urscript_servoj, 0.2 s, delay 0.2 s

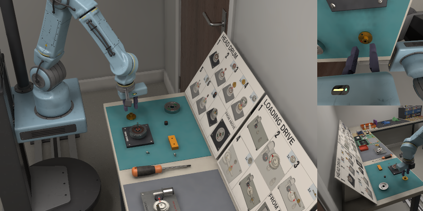R joints 43 15 0 126 -12 45 -152, 336 -258 856, 0 0 -100, -99 -13 0, 28. Torso joints 381. Base. Camera 118 -1781 2006, 17 78 -60, 97 -23 -2
servoj([0.7570, 0.2616, 0.0071, 2.1953, -0.2097, 0.7889, -2.6526])
rq_move(156)
set_torso([0.381])
set_base([0.000, 0.000, 0.0000])

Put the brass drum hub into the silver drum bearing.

servoj([0.7587, 0.2689, 0.0083, 2.1989, -0.2034, 0.7750, -2.6514])
